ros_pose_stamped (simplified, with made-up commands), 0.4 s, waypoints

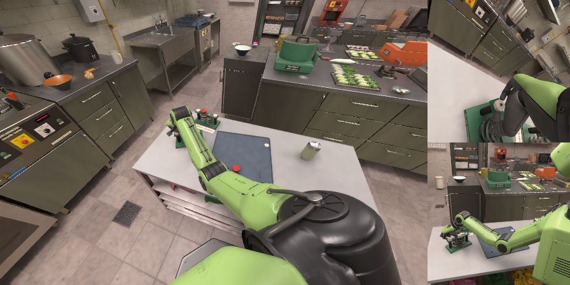R 703 -128 75, 8 -19 -98, 93 36 0, 17, tips 17 24 107, 17 70 108, 7 44 74, -10 40 65. Head -28 49. Camera 119 -37 633, 58 -31 -75, -48 -88 0
pose: {position: {x: 0.7033, y: -0.1284, z: 0.0754}, orientation: {x: 0.564, y: 0.819, z: -0.058, w: 0.087}}
gripper: {position: 0.0173}
thumb: {thumb_x: 0.0172, thumb_y: 0.0242, thumb_z: 0.1067}
index: {index_x: 0.0170, index_y: 0.0696, index_z: 0.1079}
middle: {middle_x: 0.0065, middle_y: 0.0436, middle_z: 0.0739}
ring: {ring_x: -0.0103, ring_y: 0.0399, ring_z: 0.0655}
head: {pan: -0.495, tilt: 0.847}

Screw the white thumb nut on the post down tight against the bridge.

pose: {position: {x: 0.7048, y: -0.1282, z: 0.0761}, orientation: {x: 0.446, y: 0.868, z: -0.097, w: 0.194}}
gripper: {position: 0.0101}
thumb: {thumb_x: 0.0172, thumb_y: 0.0292, thumb_z: 0.1067}
index: {index_x: 0.0170, index_y: 0.0642, index_z: 0.1079}
middle: {middle_x: 0.0065, middle_y: 0.0440, middle_z: 0.0731}
ring: {ring_x: -0.0104, ring_y: 0.0401, ring_z: 0.0653}
